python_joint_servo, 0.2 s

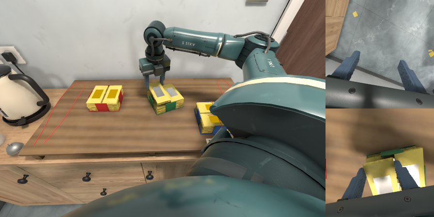R joints 84 70 -80 102 -97 90 53, 463 -383 939, 13 -4 -99, -36 -93 -1, 55. L joints 90 101 -62 131 -70 111 -86, 248 398 1042, -1 0 -100, -87 50 0, 76. Torso joints 353. Base. Head -45 45. Camera 87 -57 1283, 50 -50 -71, -71 -71 0
right.servo_j([1.469, 1.229, -1.393, 1.788, -1.689, 1.574, 0.921])
right.gripper.move(0.055)
left.servo_j([1.574, 1.767, -1.081, 2.291, -1.227, 1.940, -1.504])
left.gripper.move(0.076)
torso.move(0.353)
base.move(0.000, 0.000, 0.000)
head.move(-0.785, 0.785)

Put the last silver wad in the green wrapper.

right.servo_j([1.449, 1.232, -1.400, 1.799, -1.698, 1.550, 0.929])
right.gripper.move(0.052)
head.move(-0.783, 0.785)
